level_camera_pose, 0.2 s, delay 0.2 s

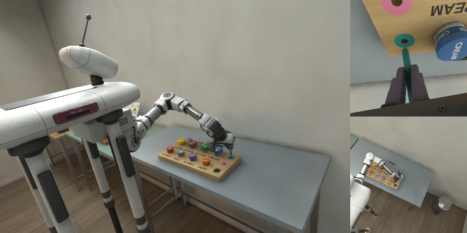R 218 549 1002, 42 80 43, -78 7 62, 10. Base. Camera 649, -5 31 95, 99 16 0
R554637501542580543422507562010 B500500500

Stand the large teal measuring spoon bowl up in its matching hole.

R553640499546575548428500569000
